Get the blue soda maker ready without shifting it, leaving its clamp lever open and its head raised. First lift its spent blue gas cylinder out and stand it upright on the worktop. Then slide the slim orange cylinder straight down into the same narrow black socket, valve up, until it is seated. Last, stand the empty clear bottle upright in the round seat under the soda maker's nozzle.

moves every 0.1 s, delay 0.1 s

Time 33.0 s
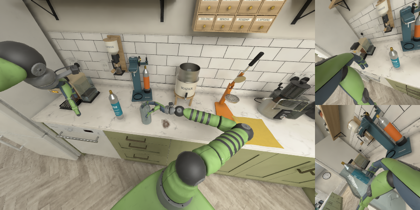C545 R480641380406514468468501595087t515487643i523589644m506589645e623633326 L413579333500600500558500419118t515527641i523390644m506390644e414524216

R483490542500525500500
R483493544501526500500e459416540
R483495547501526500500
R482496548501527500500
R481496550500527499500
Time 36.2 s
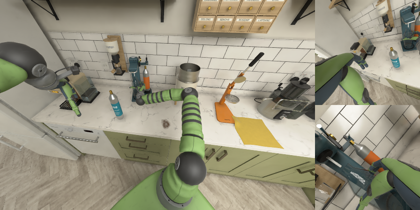C545 R452642462432514572573500569087t515488643i523590644m506591644e555605376 L413580333500600500558500419118t515527641i523390644m506390644e415524216

R500504499
R500504498
R500503498
R500502498
R500502499
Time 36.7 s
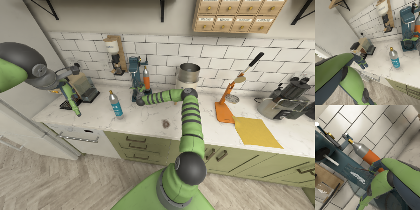C545 R452645462432514572573500569087t515488643i523590644m506591644e555606376 L413580333500600500558500419118t515527641i523390644m506390644e415524216

R500501499
R500501499
R500502498
R500498499
R500498499
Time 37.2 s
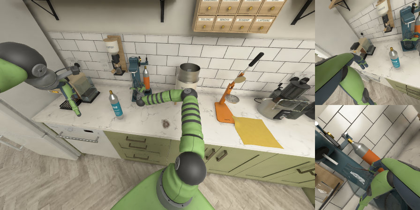C545 R452645462432514572573499569087t516488643i523590644m507591644e554607377 L413580333500600500558500419118t515527641i523390644m506390644e415524216

hold
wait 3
R500499499500499500500t500513504i499489499m500492498
R500499499500498500500t500504501i500497500m500498500
Rt500499502i500501500m500501500
R501499498500498500500t500499500i500501500m500501500
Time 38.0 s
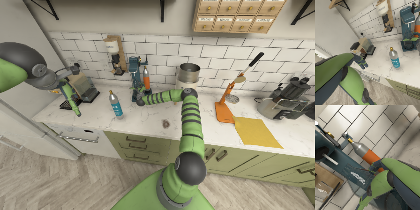C545 R452645462431514571572500569088t516488644i523591644m506592644e555606376 L413580333500600500558500419118t515527641i523390644m506390644e415524216

Rt501503501i500502500m500502500
Rt500498499i500503500m500503500
Rt500497500i500508500m500508500
R500498498t499492498i500509500m500508500
R505498494t499492499i500506500
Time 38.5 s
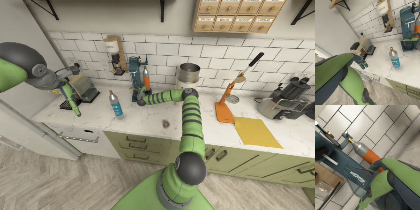C545 R452645462430514570571500570097t516485644i523598644m507598644e556606376 L413580333500600500558500419118t515527641i523390644m506390644e415524216

R511498489t499495499
R520498481500501500500
R528498474t500500499
R537498466
R543498459500501500500e541485485
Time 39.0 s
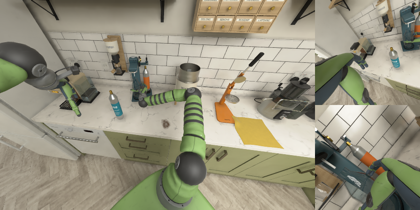C545 R459645456431514571572500570106t515480643i523602644m507602644e563602374 L413580333500600500558500419118t515527641i523390644m506390644e415524216

R549498453e543486482
R551499450
R549499452
R544498456
R535499464
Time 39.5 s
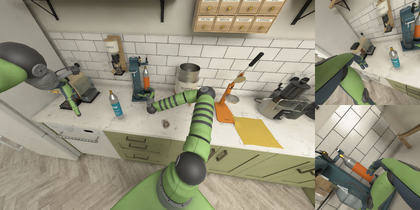C545 R478645438432514572572500569106t515480643i523602644m507602644e580595365 L413580333500600500558500419118t515527641i523390644m506390644e415524216

R526499473
R515499483
hold
hold
hold
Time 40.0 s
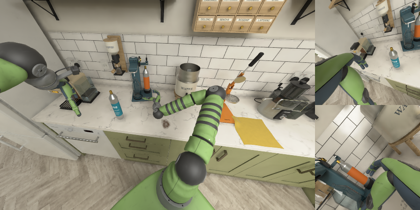C545 R486645430432514571572500569106t515480643i523602644m507602644e585592361 L413580333500600500558500419118t515527641i523390644m506390644e415524216

hold
hold
hold
hold
hold
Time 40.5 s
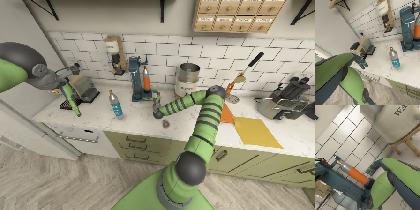C545 R486645430432514571572500569106t515480643i523602644m507602644e585592361 L413580333500600500558500419118t515527641i523390644m506390644e415524216

hold
hold
